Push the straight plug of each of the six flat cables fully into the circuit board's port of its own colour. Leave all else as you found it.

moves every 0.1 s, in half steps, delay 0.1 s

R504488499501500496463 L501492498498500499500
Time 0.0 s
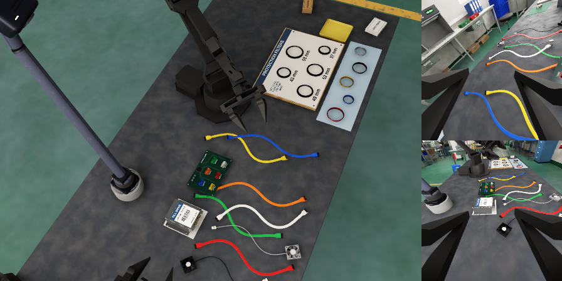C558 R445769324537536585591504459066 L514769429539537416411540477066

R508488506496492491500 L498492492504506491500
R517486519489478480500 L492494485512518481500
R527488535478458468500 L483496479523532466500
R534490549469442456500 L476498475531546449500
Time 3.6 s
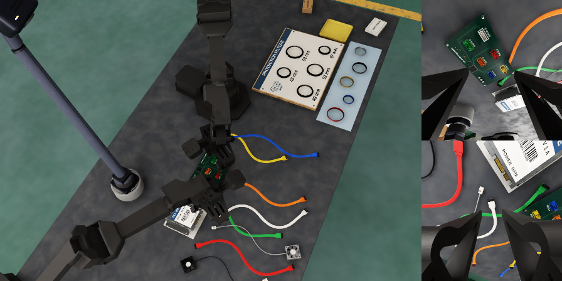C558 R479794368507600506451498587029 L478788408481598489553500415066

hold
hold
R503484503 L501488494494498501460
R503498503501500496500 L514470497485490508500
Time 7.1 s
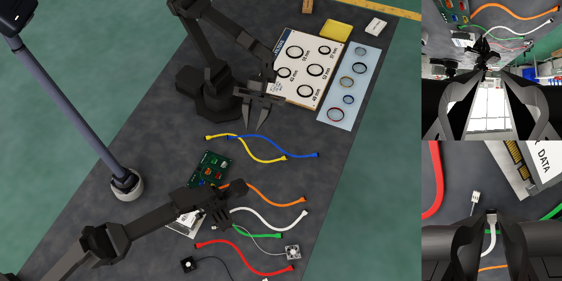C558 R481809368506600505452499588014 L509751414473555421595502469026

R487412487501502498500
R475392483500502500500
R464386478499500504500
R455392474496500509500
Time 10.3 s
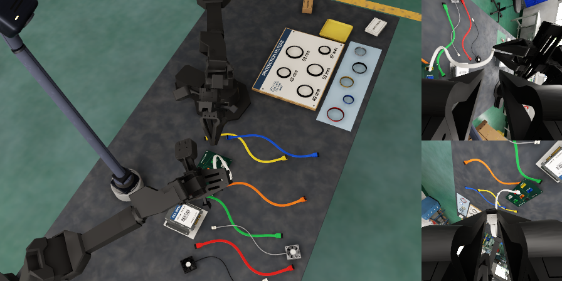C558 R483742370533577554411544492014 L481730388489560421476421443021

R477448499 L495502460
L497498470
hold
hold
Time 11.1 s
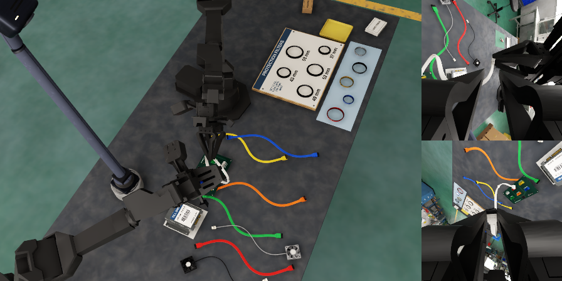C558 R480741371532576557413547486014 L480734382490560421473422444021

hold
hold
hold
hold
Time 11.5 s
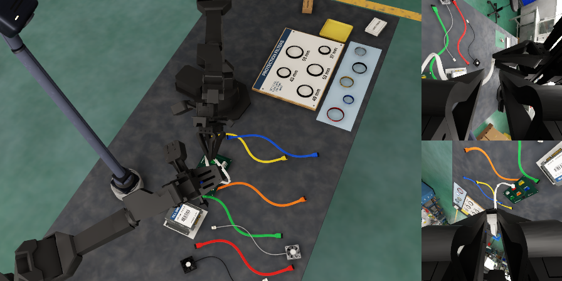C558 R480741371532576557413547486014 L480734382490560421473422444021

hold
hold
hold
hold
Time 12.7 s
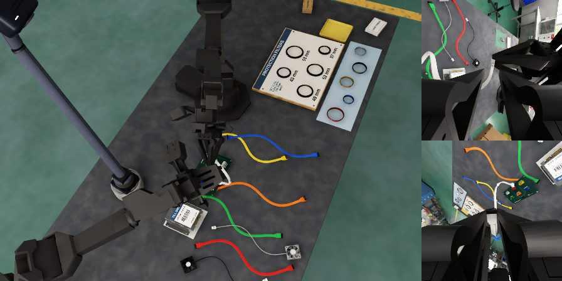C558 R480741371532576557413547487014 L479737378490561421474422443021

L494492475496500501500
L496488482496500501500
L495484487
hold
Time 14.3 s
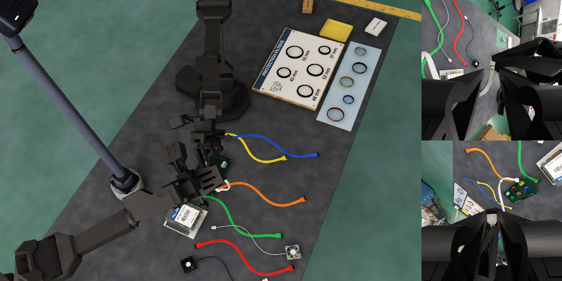C558 R481741370532576557413547487014 L478739374490562422474423442021

hold
hold
hold
hold
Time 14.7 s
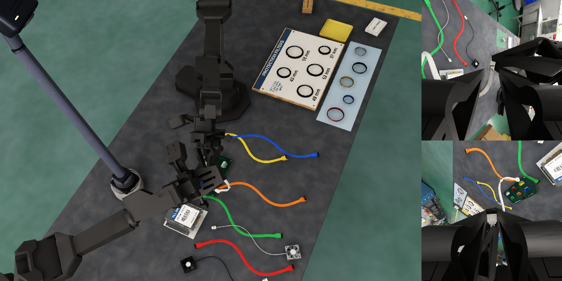C558 R481741370532576557413547487014 L478739374490562422474423442021

hold
hold
hold
hold
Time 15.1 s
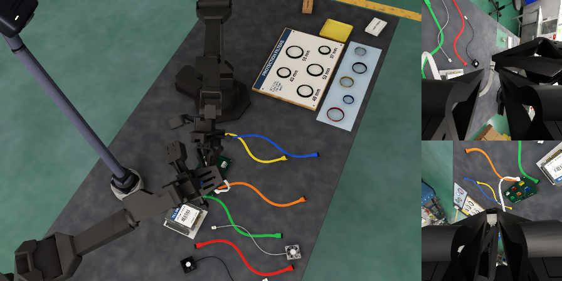C558 R481741370532576557413547487014 L478739374490562422474423442021

hold
hold
L506482490492502500500
L513480485489504498500
L516482482489504498500
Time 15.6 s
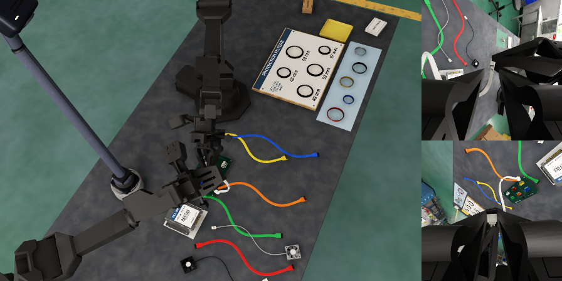C558 R481741370532576557413547487014 L478739374490561422474422443021

L515486484
L507486488
L504484491
hold
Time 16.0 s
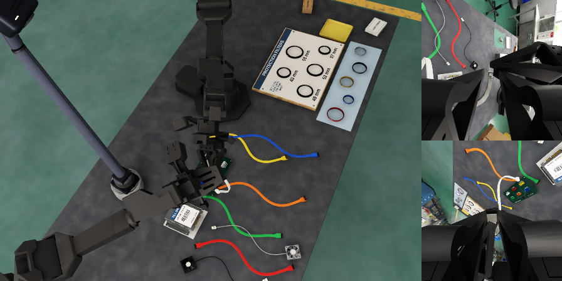C558 R481741370532576557413547487014 L480739372489560421472421445021

L504480493494500499496
hold
hold
L505480495494498501500
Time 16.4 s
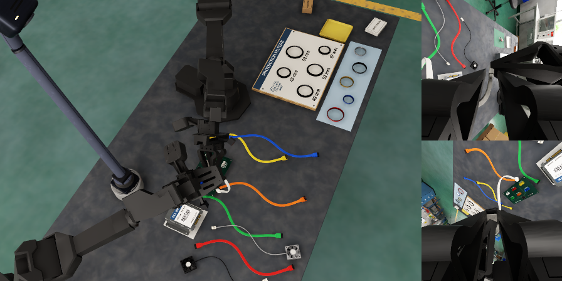C558 R481741370532576557413547487014 L480740372488560421471422445017

L505480495494498501483
hold
hold
L503480495
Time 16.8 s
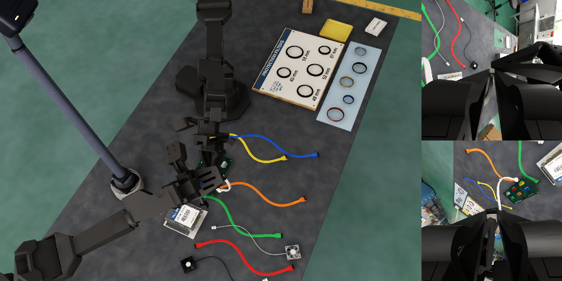C558 R481741370533575557413547487014 L480740372488560420471421445006

hold
hold
hold
R490456502504498491516
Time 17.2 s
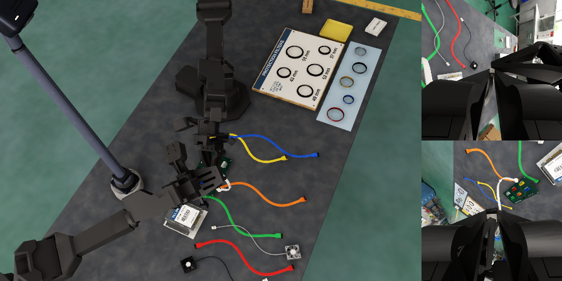C558 R481741370533575557413547487014 L480740372488560420471421445005

hold
hold
hold
R488450495
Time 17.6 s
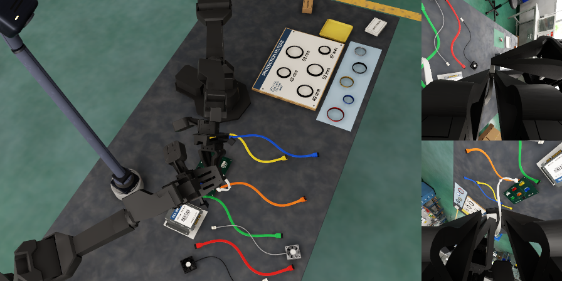C558 R481741370533575557413548487030 L480739372488559420471421445005

R484440485504500493500
R475428473506502492500 L500480508497494505500
R468416458509506494500 L493480530501488514500
R463420449514514497500 L486482561508476525500
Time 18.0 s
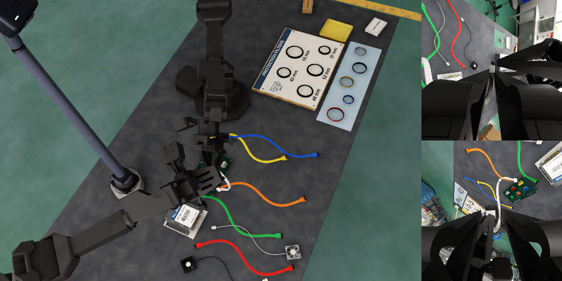C558 R479738369533575557413548487030 L480740372489560421473421444005

R460438444521524501500 L480482589513464536500
R457464440530536507500 L482486605519454545500
R451486433538550512500 L484490615522448550500
R446506427545560516500 L485494621527444551500
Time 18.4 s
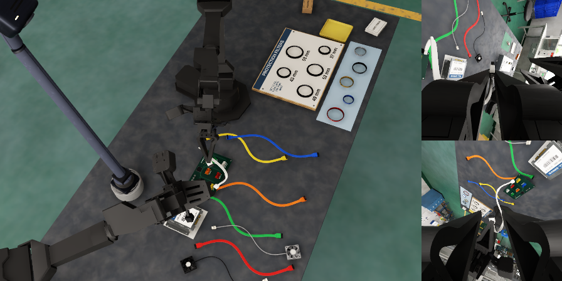C558 R473735359538570560410542508030 L477740387492567426511427433005

R442520421548568519500 L485496627527440555500
R439530418550570521500 L484498631530438557500
R438534414552572521500 L484500633530436557500
R444530419548566519500 L484504631530438557500
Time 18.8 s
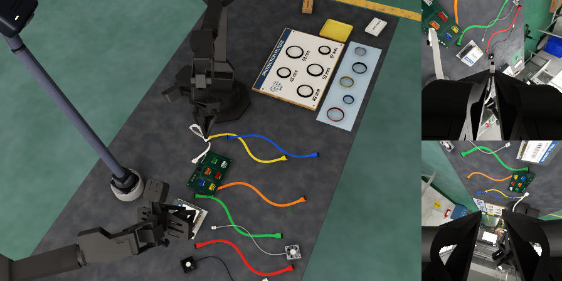C558 R464744346551562560416521550030 L475740407494577436558451435005

R452524427541558515500 L483510625529442555500
R462516445531546511500 L485526608526450549500
R472506461522532507500 L488550587522460540500
R480496476515520503500 L496574554515472529500
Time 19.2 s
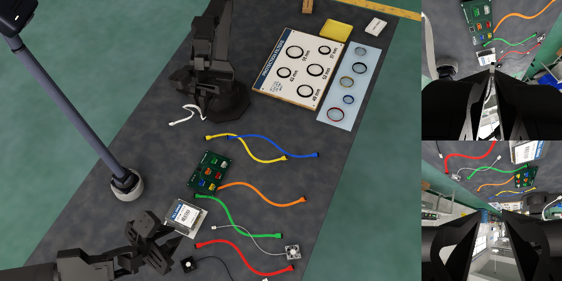C558 R458750336561557555433502574030 L472745425489584447586481452005

R489488486 L507596519511482520500
L522608487508488517500
L537616465508494515500
L546616452508496515500
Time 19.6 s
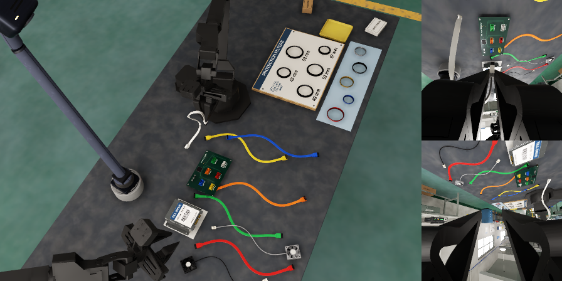C558 R457751335562557554435498576030 L474762426484586452590492457005

L552606449506494515500
L548596452504492516500
L541590455501492514500
L530586464501492512500
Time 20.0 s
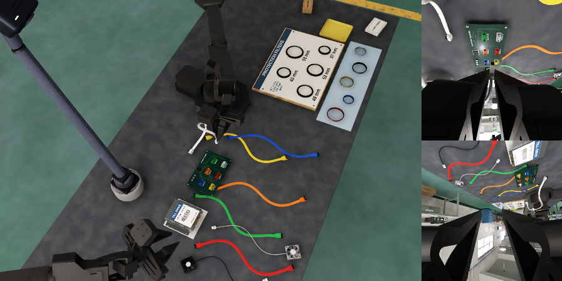C558 R457751335562557554436498576030 L482779419479587455590500457005

L520580473
L512572483
L505558488
L503544493
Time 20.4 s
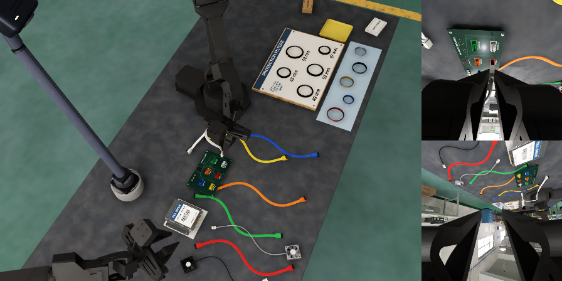C558 R457751335562557554436498576030 L485791416477586455591503459005

L501530498500496500500
L501518498500496500500
hold
L500504498
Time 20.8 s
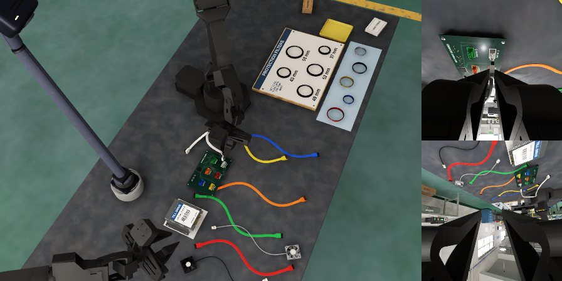C558 R457751335562557554436498576030 L485795416478586455592503461005

hold
hold
hold
L500498498
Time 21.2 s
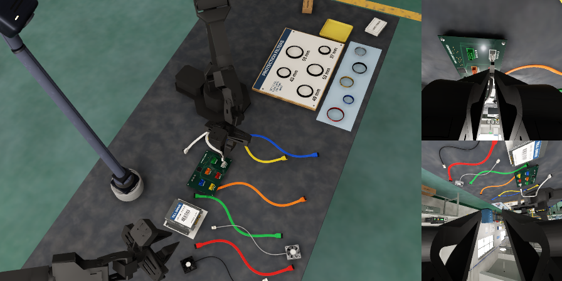C558 R457751335562557554436498576030 L485796416478586455592503461005

hold
hold
hold
hold
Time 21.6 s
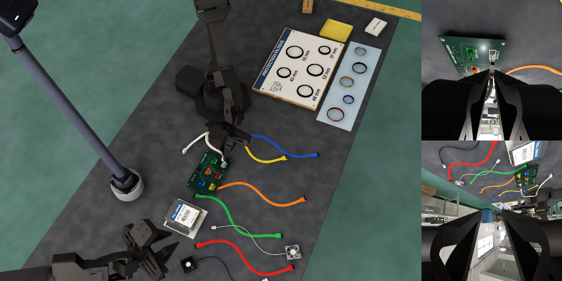C558 R457751335562557554436498576030 L485796416478586455592503461005

hold
hold
hold
hold
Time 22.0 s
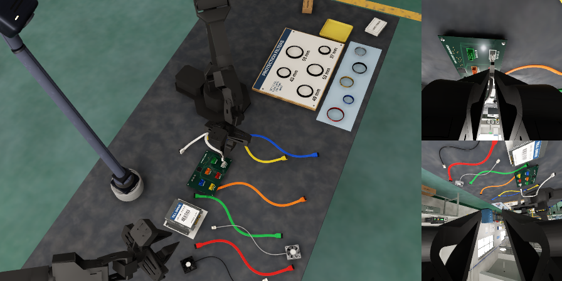C558 R457751335562557554436498576030 L485796416478586455592503461005

hold
hold
hold
hold
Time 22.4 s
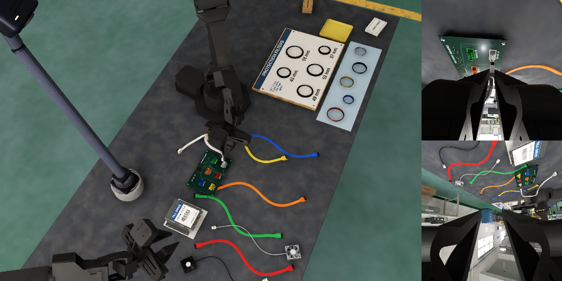C558 R457751335562557554436498576030 L485796416478586455592503461005

hold
hold
hold
hold
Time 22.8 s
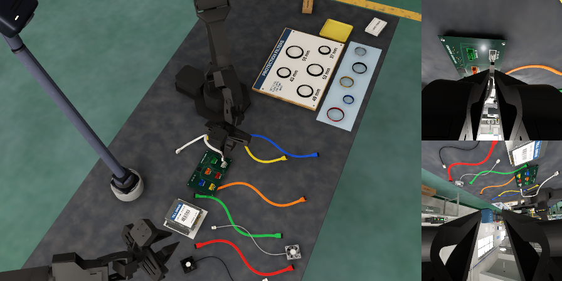C558 R457751335562557554436498576030 L485796416478586455592503461005

hold
hold
hold
hold
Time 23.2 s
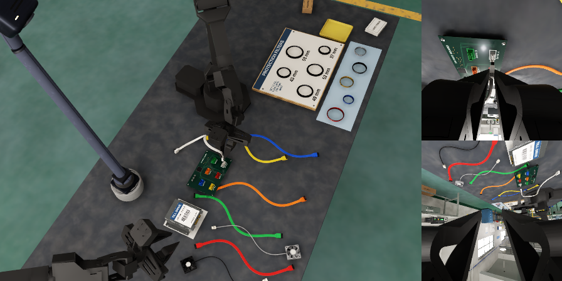C558 R457751335562557554436498576030 L485796416478586455592503461005

hold
hold
hold
hold
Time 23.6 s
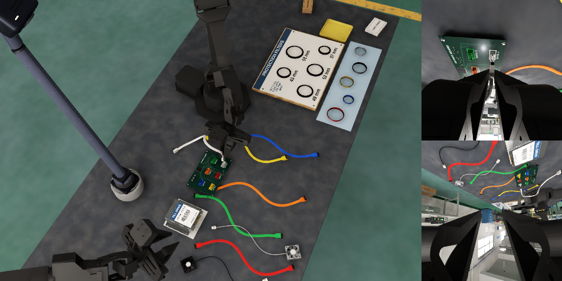C558 R457751335562557554436498576030 L485796416478586455592503461005

hold
hold
hold
L499508496
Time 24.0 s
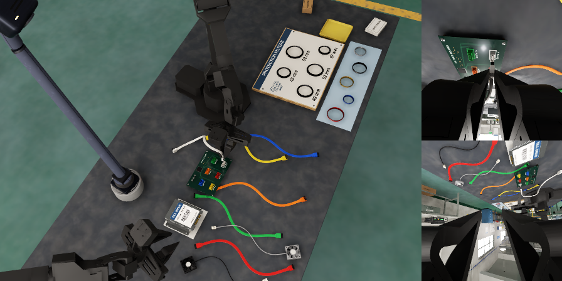C558 R457751335562557554436498576030 L485796416478586455592503461005

L501516496497498503500
L501520496
L501518496
hold
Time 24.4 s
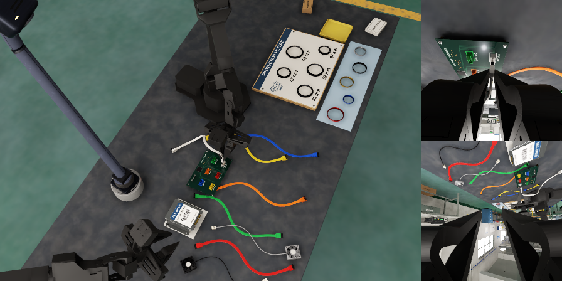C558 R457751335562557554436498576030 L485799415477586454592504460005

hold
hold
hold
hold
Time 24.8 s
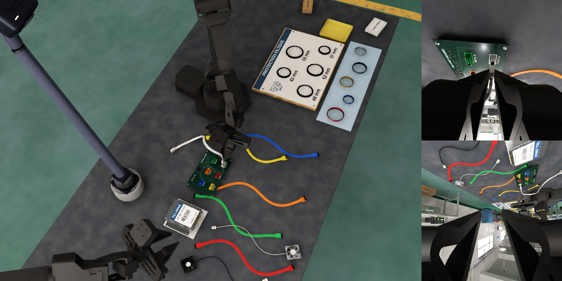C558 R457751335562557554436498576030 L485799415477586454592504461005

hold
hold
hold
hold
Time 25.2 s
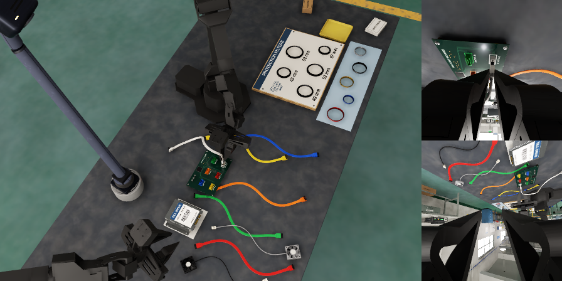C558 R457751335562557554436498576030 L485799415477586454592504461005

hold
hold
hold
hold
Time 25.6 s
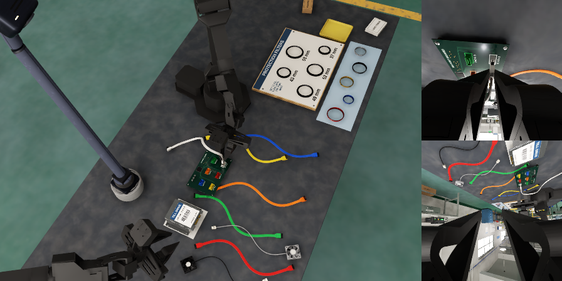C558 R457751335562557554436498576030 L485799415477586454592504461005

hold
hold
hold
hold
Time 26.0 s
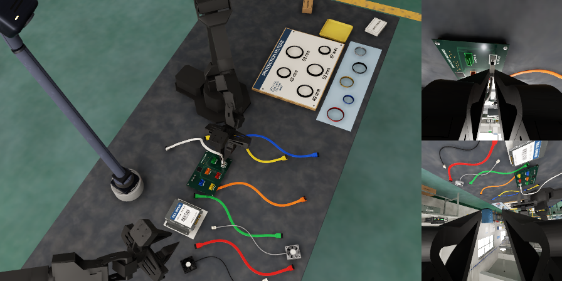C558 R457751335562557554436498576030 L485799415477586454592504461005

hold
L502502500
L502504500
L502504500
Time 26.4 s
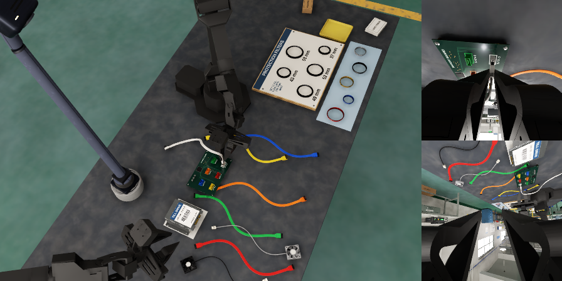C558 R457751335562557554436498577030 L485800415477585454592504461005

L500504500500500500500
L499506502
L499510504502500500500
L498514509
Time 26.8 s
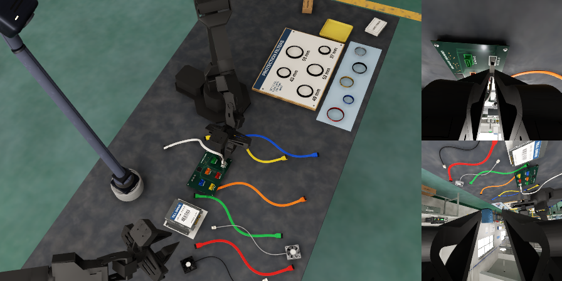C558 R457751335562557554436498577030 L485800415477585453592504461005

L497518513506502501500
L496522517
L493528522511502502500
L493530524511502502500
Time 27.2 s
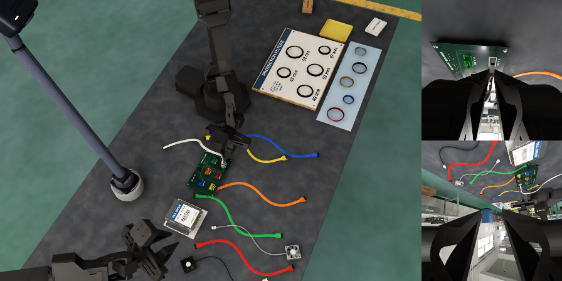C558 R457751335562557554436498577030 L485801415477585453592503460005

L491532525
hold
hold
hold
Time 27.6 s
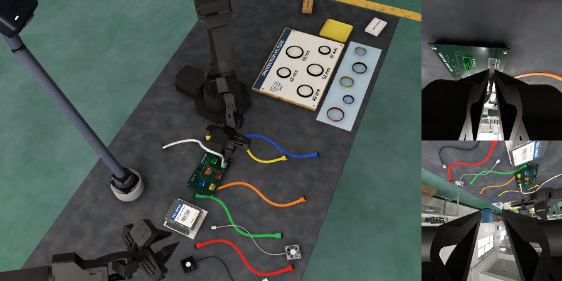C558 R457751335562557554436498577030 L485801415477585453592503461005

L492526527
hold
hold
hold
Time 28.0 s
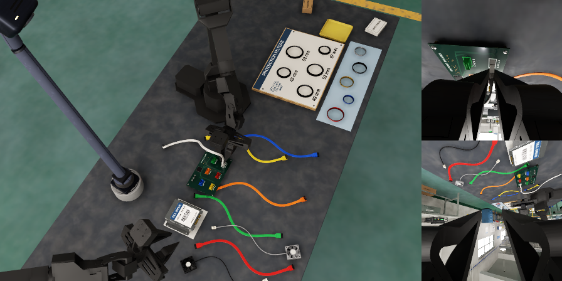C558 R456751335562557554436498577030 L485801415477585453592503461005

hold
hold
L494514518507502503500
L496504509502502501500
